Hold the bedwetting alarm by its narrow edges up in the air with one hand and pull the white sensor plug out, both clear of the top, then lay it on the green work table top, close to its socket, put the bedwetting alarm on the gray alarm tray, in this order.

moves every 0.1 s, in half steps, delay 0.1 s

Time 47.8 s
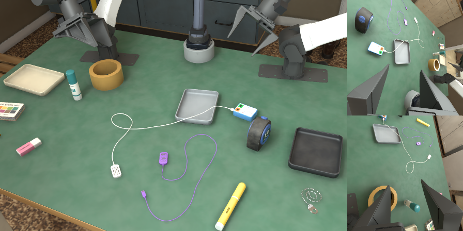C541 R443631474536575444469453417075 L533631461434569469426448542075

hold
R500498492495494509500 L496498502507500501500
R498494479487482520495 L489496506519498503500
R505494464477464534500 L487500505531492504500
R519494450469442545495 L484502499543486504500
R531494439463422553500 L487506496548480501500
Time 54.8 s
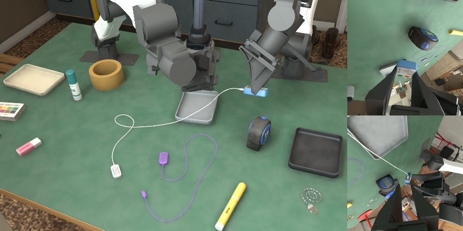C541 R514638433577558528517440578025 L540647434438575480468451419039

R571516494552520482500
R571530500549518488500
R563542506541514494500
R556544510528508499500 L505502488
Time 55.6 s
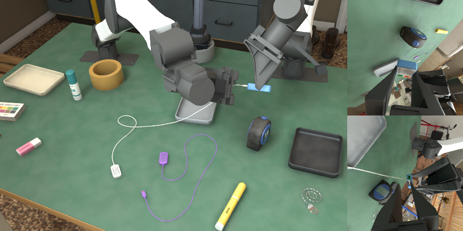C541 R527641433583545532521421557025 L541644433435569469475441423039

R520490505504500493500
R536462508502500486500
R546458512502498483500
R553466513
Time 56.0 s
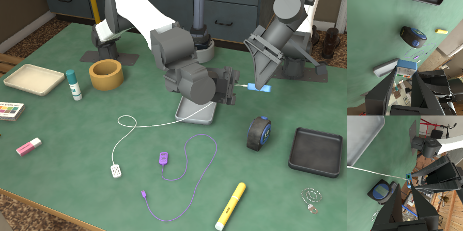C541 R528641433584544531520420557025 L541644433435569469475441423039

R550492510502498491500
R541518502501500499500
R528526496
hold
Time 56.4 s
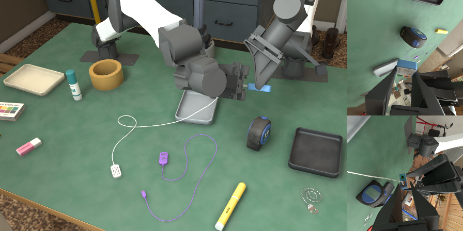C541 R534639434585541532517420557025 L541644433435569469475441423039

hold
hold
R506528500503498503500
R504526504504498504500
R502530504
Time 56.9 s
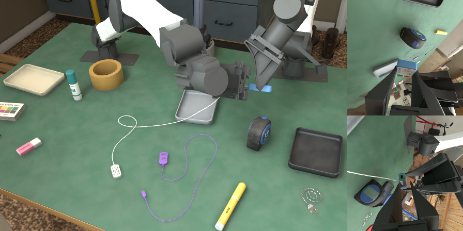C541 R534639434586541532517420557025 L542644432436570468475441423039

R502532504506498505500
hold
hold
hold
hold
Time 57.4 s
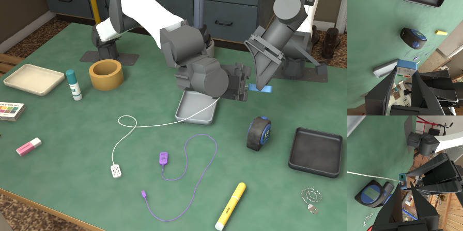C541 R534640434585541532517419557025 L542644432436570468475442423039

R503532503503498506500
R503534503503498506500
R503534503
hold
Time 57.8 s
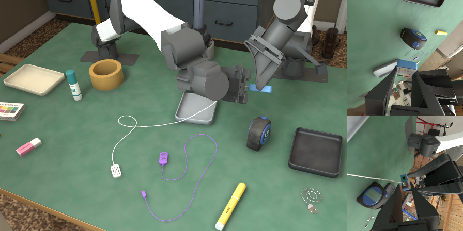C541 R534641434585541533518419556025 L542644432436570468475442423039

hold
hold
R504526501502498504475
hold
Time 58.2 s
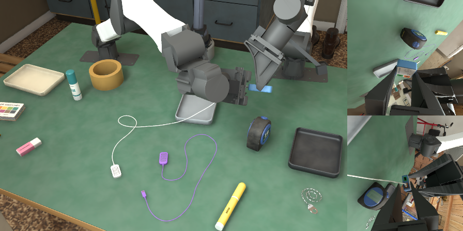C541 R534642434585541533518419555025 L542644432436570468475442423039

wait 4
R501526501 L503500494
R496518502504500504500 L508500491497494497500
R490510502506502505500 L515502489497492494500
R483502504509502505500 L523504486495488490500
R476494505512504505500 L530504484495484487500
R469494510513504506500 L539506481495482485500
R462494514517504508500 L547508478495478479500
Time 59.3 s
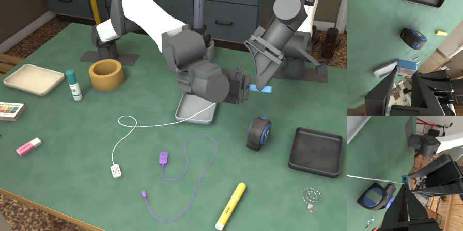C541 R534642434585541533518418555003 L542644432437570467475442423039

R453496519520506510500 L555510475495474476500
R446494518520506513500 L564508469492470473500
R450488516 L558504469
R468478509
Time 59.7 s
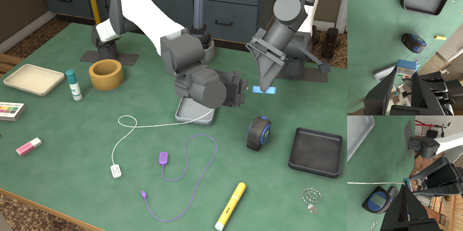C541 R532643435584541535520416550003 L544646432441573466475443422039

hold
hold
R492470506
R493470505492500500500 L511500497500494497500
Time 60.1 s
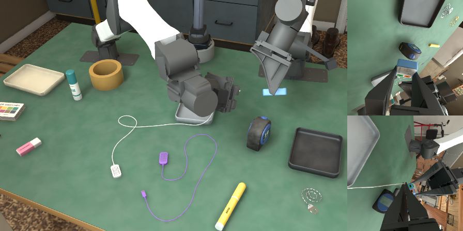C541 R527645436583542536524413544003 L549646429449575459477442422039

R496470499479496500500
R495472493463490502500 L508500497
R495492485449486505500
R492510479438482508500
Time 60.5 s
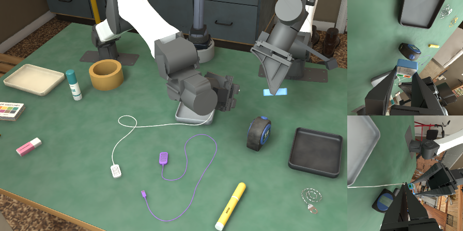C541 R527644436583542536524414545003 L550646429449576459477442422039

R492518476432480509500
R493520478430478512500
R495516479430478512500
R493510478430478512500
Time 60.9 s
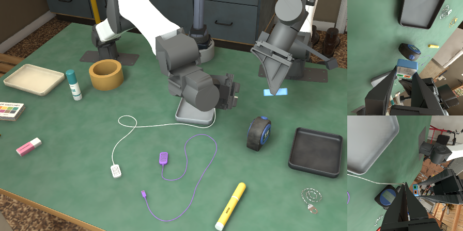C541 R526648434579552532524425562003 L550646429450576458477442422039

R493510475430480512500
R493510472430480512500
R492512471430480512500
R493510469428480513500
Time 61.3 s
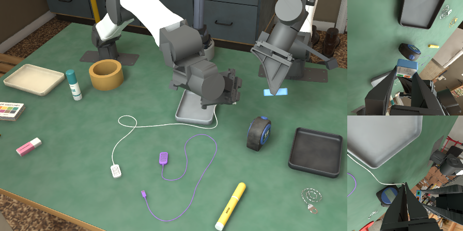C541 R525653433573564524521446581003 L550646429450576458477442422039

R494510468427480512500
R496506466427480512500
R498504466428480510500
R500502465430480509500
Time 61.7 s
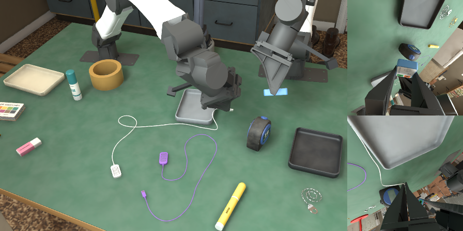C541 R523659433566574513516468593003 L550646429450576458477442422039

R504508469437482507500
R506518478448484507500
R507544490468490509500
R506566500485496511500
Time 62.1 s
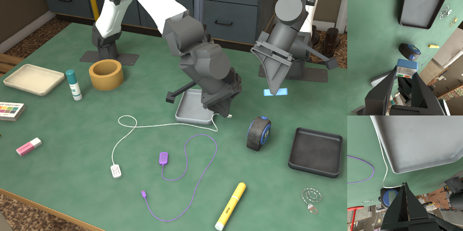C541 R522663432561579501509491599003 L550646429450576458477442422039

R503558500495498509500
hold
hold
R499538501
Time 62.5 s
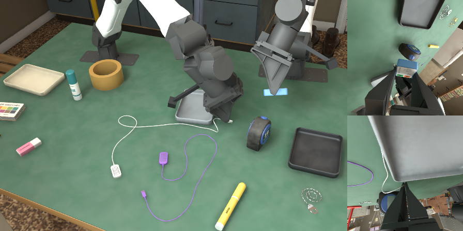C541 R523668432559581498508497600003 L550646429450576458477442422039

hold
R497532503500500506523
hold
hold
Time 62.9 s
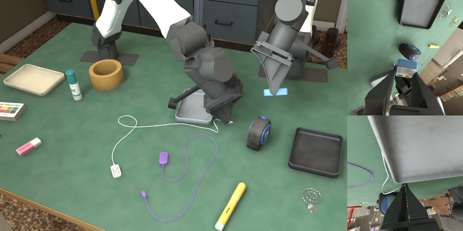C541 R523668431559581498508497600003 L550646429450576458477442422039

hold
R497524506
R494484503501498501500
R489440501501496499500
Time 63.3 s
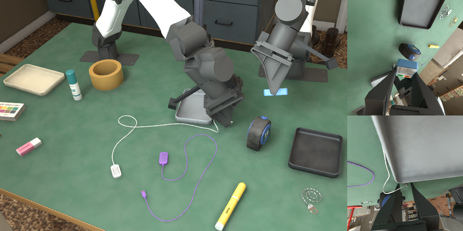C541 R523668431559581497508498600026 L550646429450576458477442422039

R475402501503498497500
R463370499501502496500 L504498498
R443350486497512494500 L491492495503490503500
R417346473494526497500 L474486495506484505500
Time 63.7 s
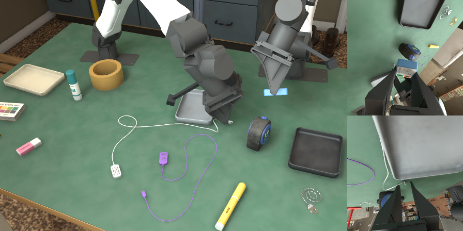C541 R521665431557582499508495600026 L550646429450576458477442422039

R392370464497536500500 L448488501516478509500
R372402459502546504500 L417486511525476512500
R363418451502552504500 L396486516533472514500
R360420443499554504500 L382490525539472514500
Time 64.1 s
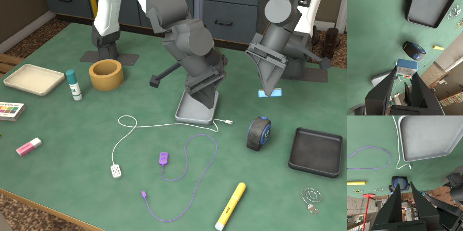C541 R512649427559581492517497599026 L546648431451578462479447418039

R360416440497554503500 L373496535546472515500
R363416440494554503500 L368498544550476516500
R371434442497550503500 L363500549553476516500
R383460444502546504500 L363502549553476516500
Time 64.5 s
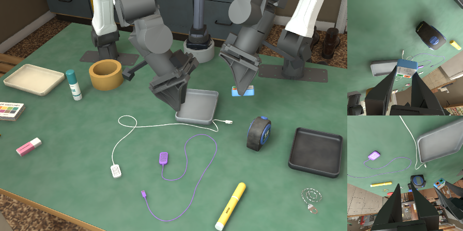C541 R493643419553582480540496592026 L531649436451584475485464408039

R406474458503536506500 L359502547552478515500
R432480468503526503500 L362506544549480515500
R459488479503518503500 L386528539542484511500
L417552535533488506500
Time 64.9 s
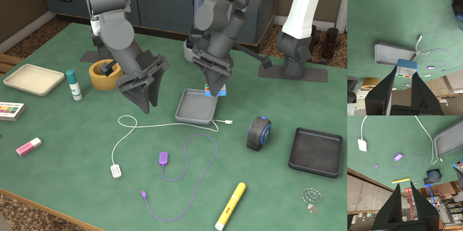C541 R476636410547582468558498581026 L512651443451587493494489401039

R490508499506506503500 L453562530526492502500
R494512500 L476556524517496499500
L487540518
hold
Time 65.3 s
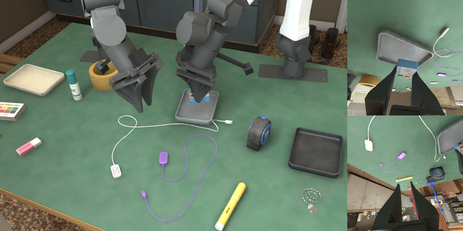C541 R474634409546582466561499579026 L503658447451587502499502400039

hold
hold
hold
hold
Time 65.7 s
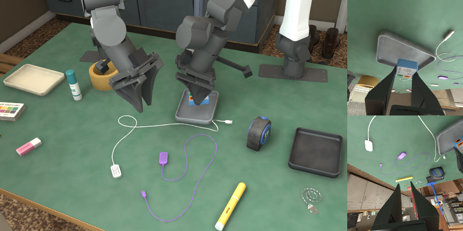C541 R473634409546582466561498579026 L503660447450587502500502400039

hold
hold
hold
hold
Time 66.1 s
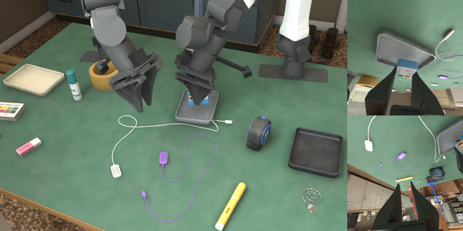C541 R473634409546582466561498579026 L503660447450587502500502400039

hold
hold
hold
hold
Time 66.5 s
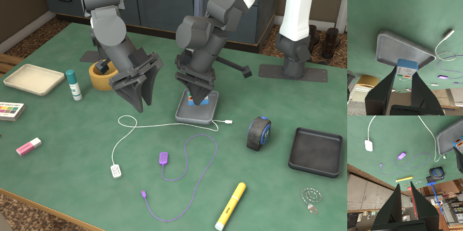C541 R473634409546582466561498579026 L503660447450587502500502400039

hold
hold
hold
L495522506503498500500
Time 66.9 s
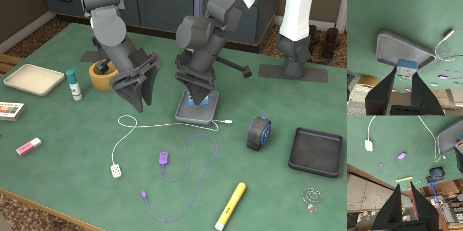C541 R473634409546582466561498579026 L503660447450587502500502400039

L494530500499498501500
L494544497497496500500
L496554499
L497554497497498497500
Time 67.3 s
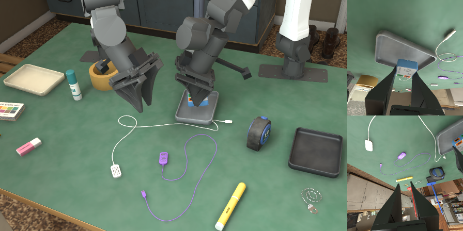C541 R473634409546582466561498579026 L503661447449586502500502400039

L499548499497498497500
L500540500497498497500
L500534503500498497500
L502526504
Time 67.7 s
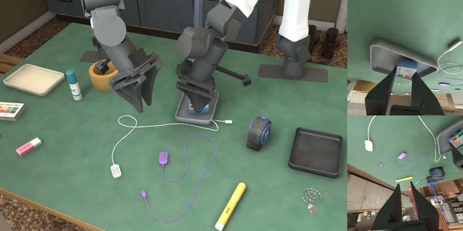C541 R473634409546582466561498579026 L503667447451587501501502400039

hold
hold
L505524507501500496500
L505522507501500496512
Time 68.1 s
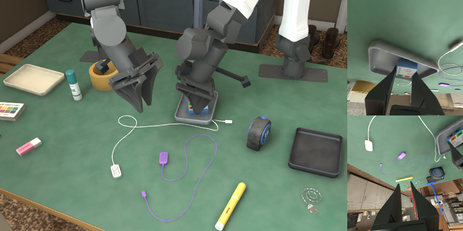C541 R473634409546582466561498579026 L503668447450587500501501400039

hold
hold
hold
hold
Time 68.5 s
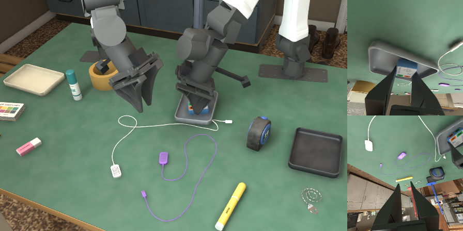C541 R473634409546582466561498579026 L503668447450587500501501400039

hold
L509518508
L509492508
L510460509
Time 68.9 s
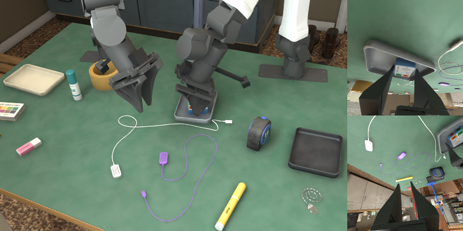C541 R473634409546582466561498579026 L502668446450586500501501400051

L518428513
L526398516504500493500
L535372518
L546362523500502500500
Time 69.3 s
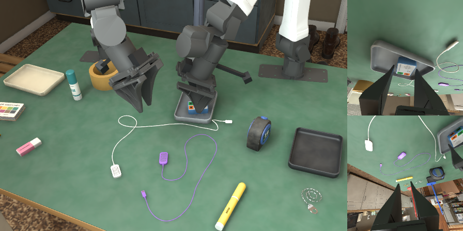C541 R473634409546582466561498579026 L504664447452588502501503400051

L561370531501502499500
L568384538503502497500
L558406534501502499500
L541426526501502501500
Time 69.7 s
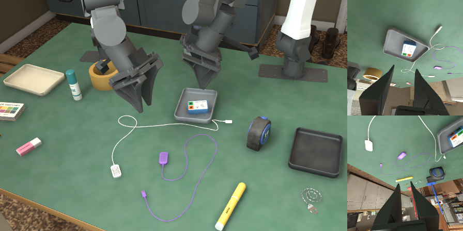C541 R473634409546582466561498579026 L507647448449586500501500400051

L528452517499502501500
L515470511
hold
hold
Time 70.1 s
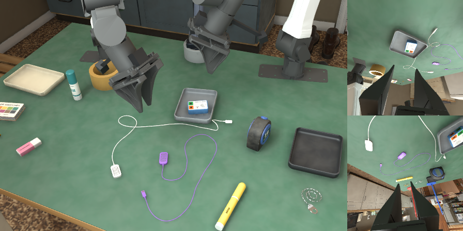C541 R473634409546582466561498579026 L513638452449586500501500400051

hold
L500482500499502504500
hold
hold
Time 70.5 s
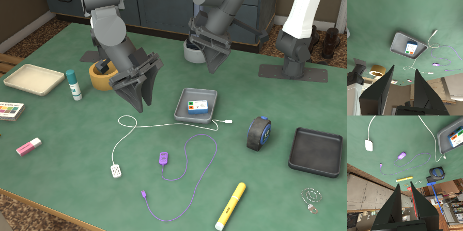C541 R473634409546582466561498579026 L514638452450586500501501400051

hold
hold
hold
hold
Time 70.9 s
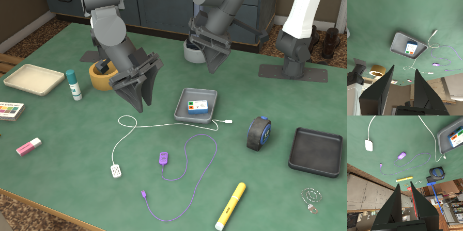C541 R473634409546582466561498579026 L514638452450586500502501400051

done
